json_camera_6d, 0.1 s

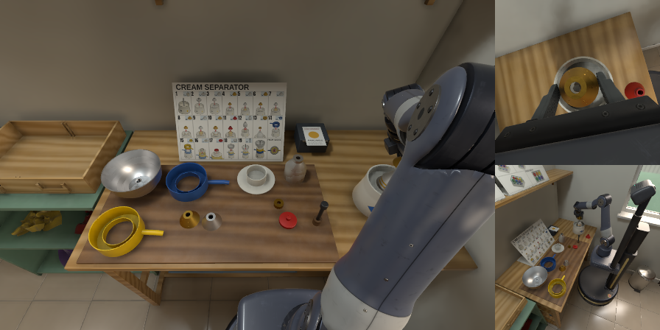R 452 -6 644, 49 58 64, 0 74 -67, 64. Base. Head 0 48. Camera 680, 0 -67 -74
{"arm": {"position": [0.452, -0.006, 0.644], "rotation": [0.870, -0.331, -0.365, 0.000, 0.740, -0.672], "gripper": 0.064}, "base": [0.000, 0.000, 0.000], "head": [0.003, 0.837]}

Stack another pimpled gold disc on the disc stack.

{"arm": {"position": [0.453, -0.003, 0.647], "rotation": [0.871, -0.330, -0.364, 0.000, 0.741, -0.672], "gripper": 0.058}, "base": [0.000, 0.000, 0.000], "head": [0.004, 0.837]}
